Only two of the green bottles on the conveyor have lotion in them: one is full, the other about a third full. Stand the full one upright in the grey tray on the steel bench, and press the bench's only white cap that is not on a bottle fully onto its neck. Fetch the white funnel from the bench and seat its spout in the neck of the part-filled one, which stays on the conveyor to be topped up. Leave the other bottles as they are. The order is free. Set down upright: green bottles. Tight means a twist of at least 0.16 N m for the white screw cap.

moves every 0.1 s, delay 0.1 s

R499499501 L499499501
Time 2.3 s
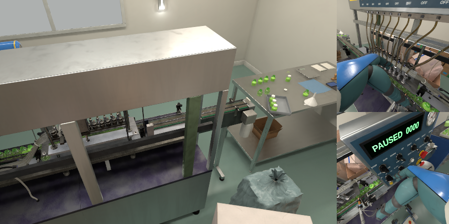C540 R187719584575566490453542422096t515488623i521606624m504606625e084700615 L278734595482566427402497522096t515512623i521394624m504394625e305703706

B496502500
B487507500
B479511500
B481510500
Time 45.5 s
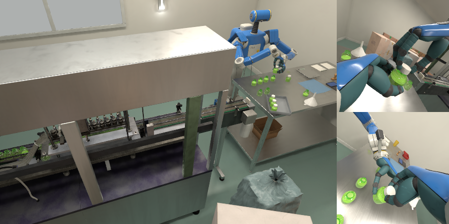C540 R782775777502600500600498506025t514526624i521565625m504566624e688770783 L783788777416534459456501590042t516484624i521427625m505427625e866789881

R500500501500547501500t504523493
R501500501501548500500
R501500501501549500500
R501499501501549501500e524484495
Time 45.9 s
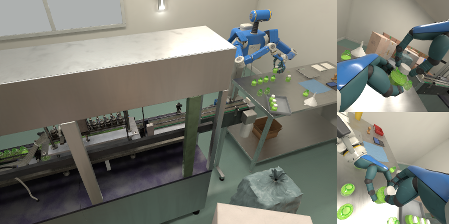C540 R782775777501600500576499435025t513526624i521565625m504566624e689766782 L783788777416534459456501590042t515484624i521427625m505427625e866789881

R500499501501549501500e523468493
R500499502501548501500e523453493
R499499501501548501500e527448497 Le500501498
R500499500501548501500e530452501
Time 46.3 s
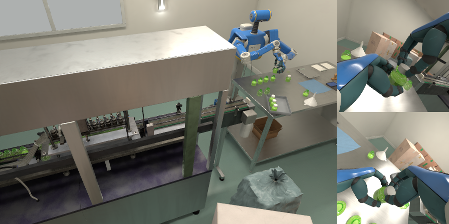C540 R782775777500600501517501401025t513526624i521565625m504566624e700749780 L783788777416534459456501590042t515484624i521427625m505427625e866789881

R500499500501548500500e531446506
R500500501500549500500t505523493e531443511
R499499501500549501500e532447516
R499499501501547501500e532459518
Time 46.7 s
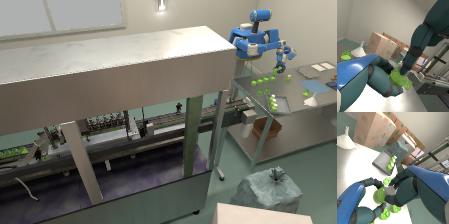C540 R782776777500600502449501414025t514526624i521565625m504566624e713727784 L783788777416534459456501590042t515484624i521427625m505427625e866789881

R499498500501539500500e524475514
R498499500500529500500t503518495i499488496m500495498e517486510
R498499501500515500500t501506499i500496499m500498500
R498499501t500499500i500501500m500501500
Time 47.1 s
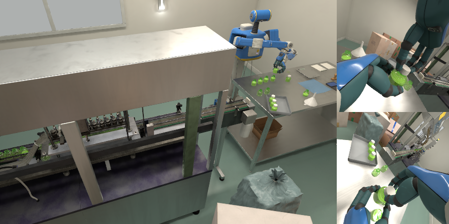C540 R782775776500600502418501442025t514525624i521565625m504566624e720719788 L784788777416534459456501590042t515484624i521427625m505427625e866789881

R498499501t500497500i500503500m500503500
Rt500495500i500505500m500505500
Rt501494500i500508500m500507500
Rt501496500m500506500
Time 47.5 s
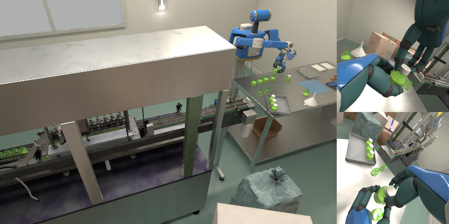C540 R782776777500600502418502443034t514521624i521570626m504570625e721719789 L783788777416534459456501590042t515484624i521427625m505427625e866789881

Rt501499500i500503499m500503500
R498499501500498499500i500500499e500496501
R498499501500490499500e495487503
R499498501499479499500e491475507
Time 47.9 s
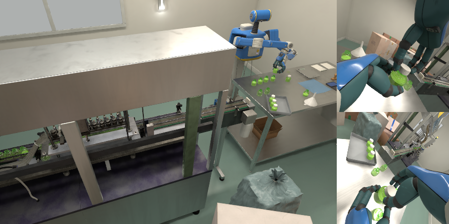C540 R782776777501600503419502441040t515519624i521574625m504575625e720718789 L784788777416534459456501590042t515484624i522427625m505427625e866789881

R499498501499466499500e483465510
R498497502499455499500e472470506
R497498502499450499500
R497499501499450499500i500500501
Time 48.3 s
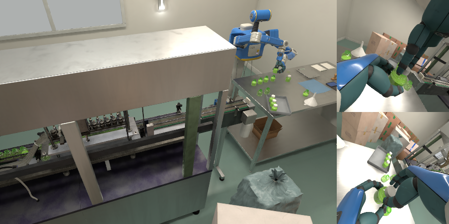C540 R782776777500600501460501408040t515519624i521574625m504575625e713706792 L784787777416534459456501590042t515484624i522427625m505427625e866789881

R497499500500450499500
R498499500500449499500
R498499501500450498500
R498498501499450498500
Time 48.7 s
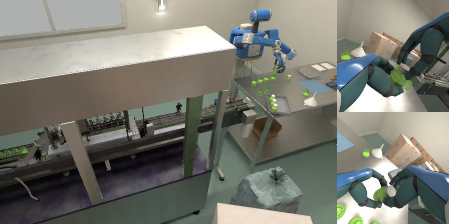C540 R782776777500600501532501405040t515519624i521574626m504575625e694708788 L783788777416534459456501590042t515484624i522427625m505427625e866789881

R499498501499451499500
R499499501500452499500e470516499
R499499500500455499500
R500498500500456498500
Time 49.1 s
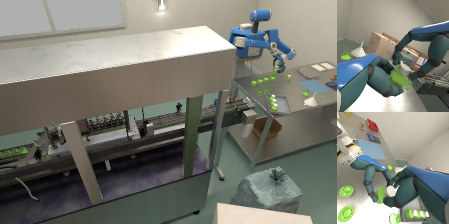C540 R782776777501600501586500449040t515519624i521574626m504575625e678715787 L783788777416534459456501590042t515484624i522427625m505427625e866789881

R500499501500457499500e495536490
R500499501499455499500e504550486
R499500500499453499500
R499499500499451499500
